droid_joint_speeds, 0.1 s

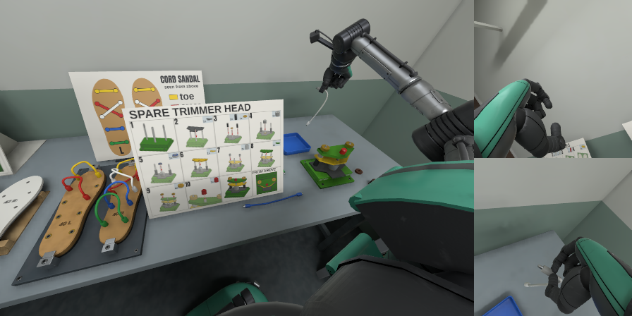R joints 80 81 -54 77 49 -86 66, 492 -666 226, 13 -1 -99, 27 -96 4, 0, tips 17 38 106, 19 53 108, 6 45 63, -10 43 56, -22 42 51. L joints 100 46 -26 115 44 -96 36, 476 231 586, 76 0 -66, -66 0 -76, 15, tips 17 -25 107, 17 -68 108, 7 -43 75, -10 -40 66, -21 -39 60. Torso joints 250. Base. Head -30 38. Camera 125 -44 456, 60 -40 -70, -50 -86 6

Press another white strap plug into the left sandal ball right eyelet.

[0.45, -0.25, -0.01, 0.22, -0.17, -0.38, -0.29, 1.00, 0.000, 0.000, 0.000, 0.000, 0.000, 0.000, 0.000, 0.000, 0.000, 0.000, 0.000, 0.000, 0.000, 0.000, 0.000, -0.01, 0.01, 0.00, 0.00, 0.00, 0.01, 0.00, 0.84, 0.000, 0.000, 0.000, 0.000, 0.000, 0.000, 0.000, 0.000, 0.000, 0.000, 0.000, 0.000, 0.000, 0.000, 0.000, 0.000, 0.000, 0.000, 0.00, 0.00, 0.00]
